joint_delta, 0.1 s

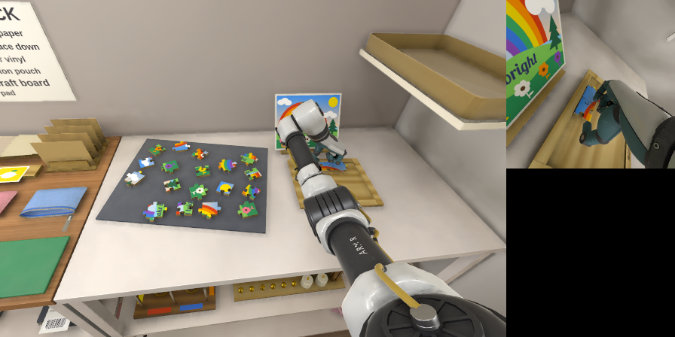R joints 49 35 47 -13 -98 91, 463 -645 33, 0 0 -100, -47 -88 0, 30, tips 16 16 107, 16 78 108, 6 43 74, -10 40 66, -21 39 60. Torso joints 275. Base. Head -35 38. Camera 108 -56 579, 58 -45 -68, -58 -81 5

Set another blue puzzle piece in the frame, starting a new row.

R450487625513489408501t500500500i500500500m500500500r500500500l500500500 B500500500
